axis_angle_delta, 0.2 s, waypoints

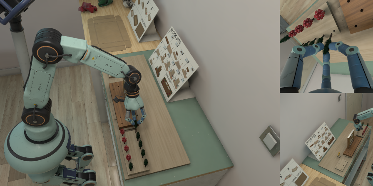R 410 -126 139, 0 -34 -94, 87 47 -17, 15, tips 0 -15 145, 13 8 146, -14 8 145. Base. Camera 257 -720 1033, 18 64 -74, 97 -25 2

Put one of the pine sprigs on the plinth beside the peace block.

position: -1.6 2.4 3.0; rotation: -0.88 0.45 -0.17 0.2; gripper: 0.0; thumb: 0.0 2.0 -1.1; index: -2.7 -1.6 -2.1; middle: 2.7 -1.6 -2.0
base: 0.0 0.0 0.0
